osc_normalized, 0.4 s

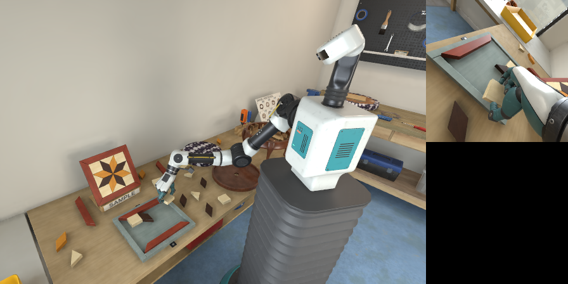R 518 -305 58, 0 0 -100, 73 68 0, 31, tips 15 15 110, 16 77 108, 6 45 63, -10 42 56, -22 42 51. Base. Camera 561 581 884, -25 -84 -48, -97 25 7

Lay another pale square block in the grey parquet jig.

[0.235, 0.059, -0.086, 0.003, -0.002, -0.281, 0.67, 0.000, 0.000, 0.000, 0.000, 0.000, 0.000, 0.000, 0.000, 0.000, 0.001, 0.005, -0.006, 0.000, 0.000, 0.000, 0.000, 0.000, 0.000]
